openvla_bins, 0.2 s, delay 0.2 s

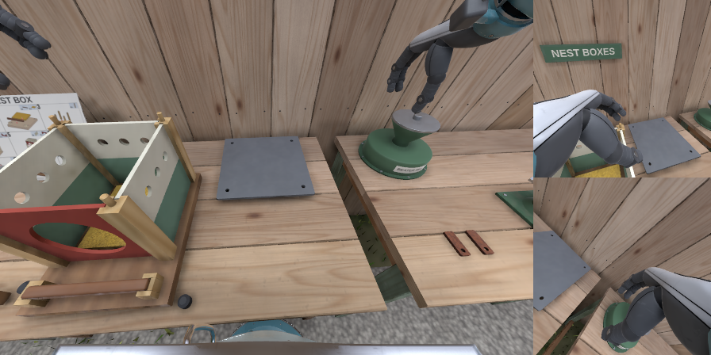R 278 -165 360, 8 62 78, -5 -78 63, 66, tips 15 6 124, 24 87 125, 6 87 125. L -293 -138 209, 63 35 70, 17 81 -56, 66, tips 15 -6 124, 24 -87 126, 7 -88 125. Base. Head 0 48. Camera 532, 0 -67 -74

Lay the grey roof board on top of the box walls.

128 128 128 128 128 128 175 128 128 128 128 128 128 128 128 128 128 128 128 128 128 128 176 128 128 128 128 128 128 128 128 128 130 121 128 128 128
